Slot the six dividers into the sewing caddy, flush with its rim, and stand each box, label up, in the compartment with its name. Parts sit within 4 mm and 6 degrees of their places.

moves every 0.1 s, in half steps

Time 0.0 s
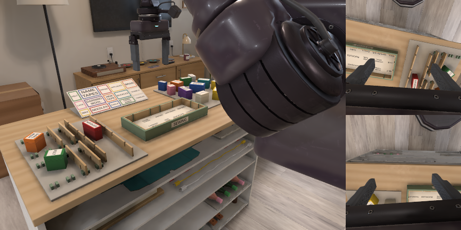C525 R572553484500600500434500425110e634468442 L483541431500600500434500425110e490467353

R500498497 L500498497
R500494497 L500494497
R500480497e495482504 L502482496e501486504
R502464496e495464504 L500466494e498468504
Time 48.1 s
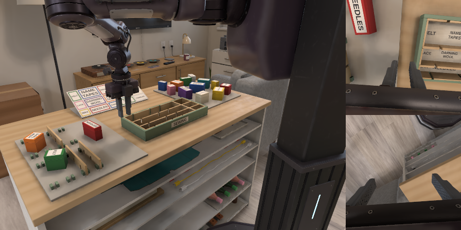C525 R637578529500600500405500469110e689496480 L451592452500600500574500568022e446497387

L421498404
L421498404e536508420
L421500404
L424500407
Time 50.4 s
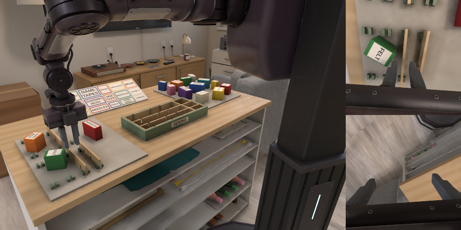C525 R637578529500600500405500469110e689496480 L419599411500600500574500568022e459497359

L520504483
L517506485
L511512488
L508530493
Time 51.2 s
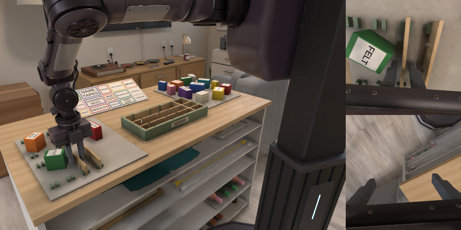C525 R637578529500600500405500469110e689496480 L422613408501600500574499568022e458498361

L502510499
hold
hold
hold
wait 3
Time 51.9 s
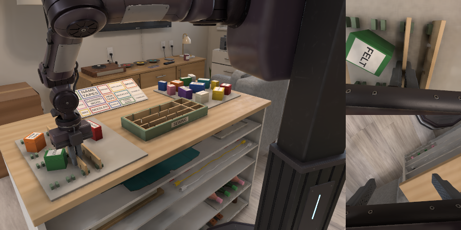C525 R637578529500600500405500469110e689496480 L422613408501600500574499568005e457498361

L503488497
L504472499
L508448506
L516428515e519498476
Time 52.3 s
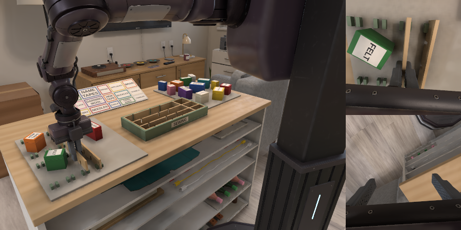C525 R637578529500600500405500469110e689496480 L423607409501600500574499568005e460497359

L529426530e514500482
L542438548e500502500
L554464564e486506518
L567486577
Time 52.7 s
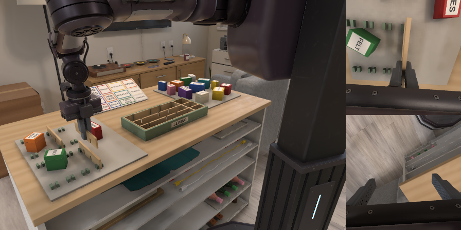C525 R637578529500600500405500469110e689496480 L432595419500600500574500568005e461498357

L574496584
L578500586500500500500
L578500589
L578498589
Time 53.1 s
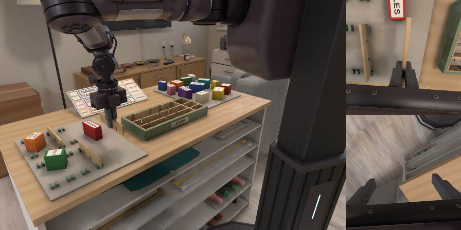C525 R637578529500600499405500469110e689496480 L448595439500600500574500568005e452498371

L578498589
L578498589
L578498589
L578498586e482494625
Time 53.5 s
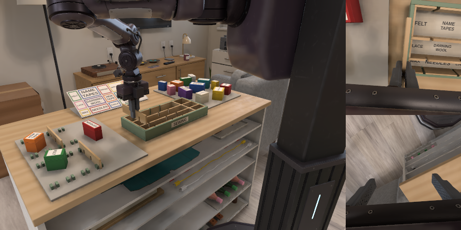C525 R637578529500600500405500469110e689496480 L465594459500600500574500568005e444497394

L578498586
L575496588
L577498587
L577498584
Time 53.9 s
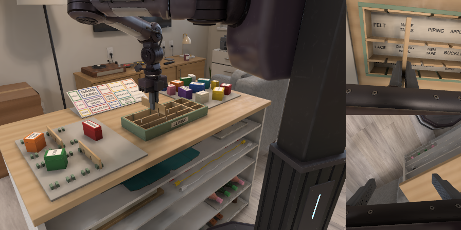C525 R637578529500600500405500469110e689496480 L482594478500600500574500568005e445496421

L570498580
L561502569e538502592
L546518550e534508569
L530530535e528514550
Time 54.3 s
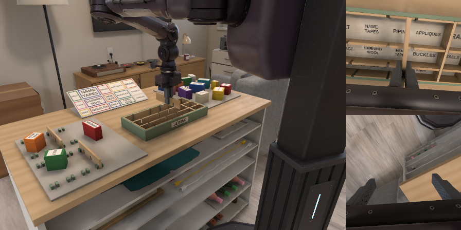C525 R637578529500600500405500469110e689495480 L495596494500600500574500568005e453498441

L517532520
L507524508
L500512500
L499502498
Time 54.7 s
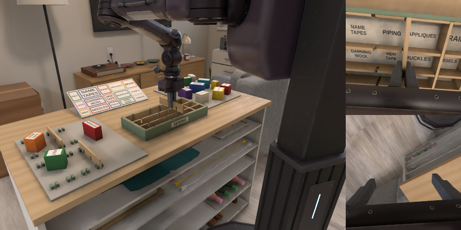C525 R637578529500600500405500469110e689496480 L498601497500600500574500568005e455500445

hold
hold
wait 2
L497498497
hold
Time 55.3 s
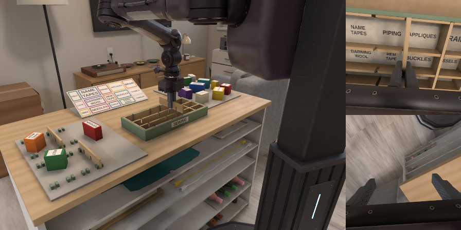C525 R637578529500600499405500469110e689496480 L497601497500600500574500568005e455500445

hold
hold
L499502498
L499506498
L500506497
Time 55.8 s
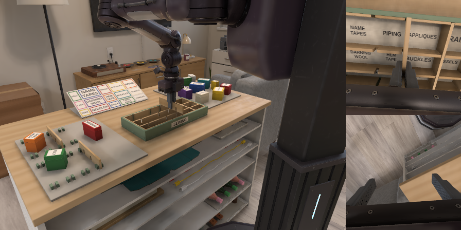C525 R637578529500600499405500469110e689496480 L497602497500600500574500568005e455500445

L500504497
hold
hold
hold
L499502498
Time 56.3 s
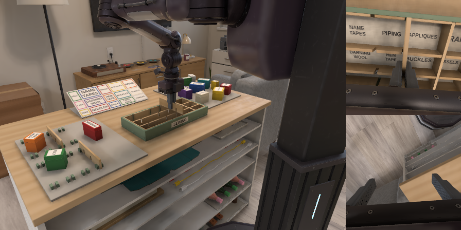C525 R637578529500600499405500469110e689496480 L497603497500600500574500568005e455501446

hold
L499502498498502501500
hold
L499498498500500500500
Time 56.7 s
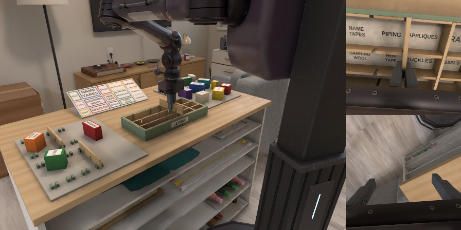C525 R637578529500600499405500469110e689496480 L497603497500600499574501567005e456501446

hold
hold
hold
L499498496502498499500
hold
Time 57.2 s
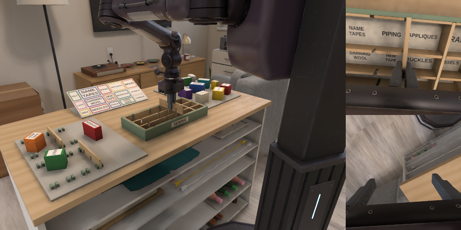C525 R637578529500600499405500469110e689496480 L497603497500600500574500568005e456501446

L499500498
hold
hold
hold
L500502497
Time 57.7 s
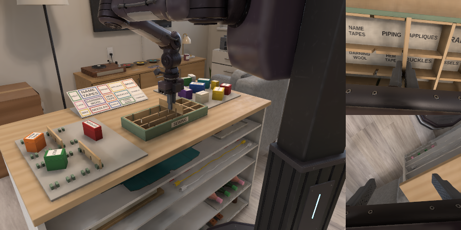C525 R637578529500600499405500469110e689496480 L497603497500600500574500568005e455501446

L500506497
L500510497
L499510498
L502510499
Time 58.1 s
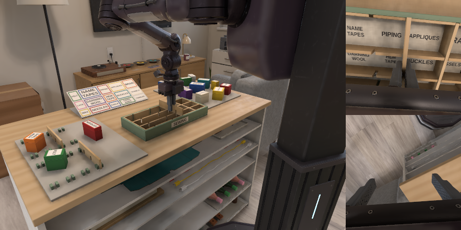C525 R637578529500600500405500469110e689496480 L497606497500600500574500568005e456502446

L502510499
L502510499
L502508499
L502508499
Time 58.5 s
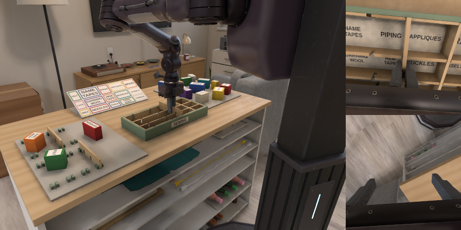C525 R637578529500600500405500469110e689496480 L497608497500600500574500568005e456503446

L502510499
L502510499
L502508499
L502508499
